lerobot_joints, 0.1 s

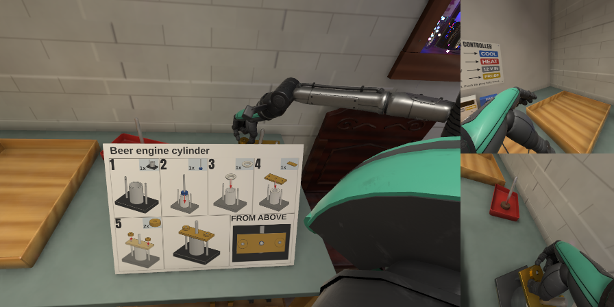R joints 61 93 -69 104 77 -41 18, 474 -466 137, -2 0 -100, 100 -1 -2, 18, tips 15 24 124, 15 71 125, 7 44 74, -10 40 66, -21 39 59. L joints -9 10 12 137 20 -50 36, 485 249 204, 61 -41 -67, -78 -48 -41, 96, tips 15 12 123, 21 -106 124, 4 -106 125, -13 -107 122, -28 -104 102. Torso joints 273. Base. Head -41 37. Camera 107 -57 555, 54 -53 -66, -65 -75 6
{"right_j1.pos": 60.9, "right_j2.pos": 92.6, "right_j3.pos": -69.3, "right_j4.pos": 103.7, "right_j5.pos": 77.1, "right_j6.pos": -41.4, "right_j7.pos": 18.0, "right_grip.pos": 19, "right_thumb_x.pos": 15.0, "right_thumb_y.pos": 24.0, "right_thumb_z.pos": 124.0, "right_index_x.pos": 15.3, "right_index_y.pos": 71.0, "right_index_z.pos": 124.8, "right_middle_x.pos": 6.5, "right_middle_y.pos": 43.6, "right_middle_z.pos": 73.6, "right_ring_x.pos": -9.7, "right_ring_y.pos": 40.5, "right_ring_z.pos": 65.7, "right_little_x.pos": -21.2, "right_little_y.pos": 38.7, "right_little_z.pos": 59.3, "left_j1.pos": -9.4, "left_j2.pos": 9.8, "left_j3.pos": 12.2, "left_j4.pos": 136.6, "left_j5.pos": 19.7, "left_j6.pos": -50.0, "left_j7.pos": 35.7, "left_grip.pos": 100, "left_thumb_x.pos": 15.0, "left_thumb_y.pos": 12.0, "left_thumb_z.pos": 123.1, "left_index_x.pos": 21.1, "left_index_y.pos": -105.6, "left_index_z.pos": 124.2, "left_middle_x.pos": 4.0, "left_middle_y.pos": -106.2, "left_middle_z.pos": 125.3, "left_ring_x.pos": -12.6, "left_ring_y.pos": -106.9, "left_ring_z.pos": 121.5, "left_little_x.pos": -28.1, "left_little_y.pos": -104.4, "left_little_z.pos": 102.2, "t1.pos": 272.9, "forward.pos": 0.0, "left.pos": 0.0, "turn_left.pos": 0.0, "pan.pos": -41.1, "tilt.pos": 36.9}

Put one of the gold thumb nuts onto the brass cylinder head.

{"right_j1.pos": 60.8, "right_j2.pos": 92.6, "right_j3.pos": -69.4, "right_j4.pos": 103.7, "right_j5.pos": 77.1, "right_j6.pos": -41.4, "right_j7.pos": 18.0, "right_grip.pos": 0, "right_thumb_x.pos": 15.6, "right_thumb_y.pos": 33.0, "right_thumb_z.pos": 122.1, "right_index_x.pos": 16.3, "right_index_y.pos": 61.0, "right_index_z.pos": 122.8, "right_middle_x.pos": 6.5, "right_middle_y.pos": 43.6, "right_middle_z.pos": 70.9, "right_ring_x.pos": -9.7, "right_ring_y.pos": 40.5, "right_ring_z.pos": 63.0, "right_little_x.pos": -20.1, "right_little_y.pos": 38.5, "right_little_z.pos": 56.6, "left_j1.pos": -9.3, "left_j2.pos": 9.8, "left_j3.pos": 12.2, "left_j4.pos": 136.6, "left_j5.pos": 19.7, "left_j6.pos": -50.0, "left_j7.pos": 35.7, "left_grip.pos": 100, "left_thumb_x.pos": 15.0, "left_thumb_y.pos": 11.9, "left_thumb_z.pos": 123.1, "left_index_x.pos": 21.1, "left_index_y.pos": -105.6, "left_index_z.pos": 124.2, "left_middle_x.pos": 4.0, "left_middle_y.pos": -106.2, "left_middle_z.pos": 125.3, "left_ring_x.pos": -12.6, "left_ring_y.pos": -106.9, "left_ring_z.pos": 121.5, "left_little_x.pos": -28.1, "left_little_y.pos": -104.4, "left_little_z.pos": 102.2, "t1.pos": 272.9, "forward.pos": -0.1, "left.pos": 0.0, "turn_left.pos": 0.0, "pan.pos": -41.1, "tilt.pos": 36.9}
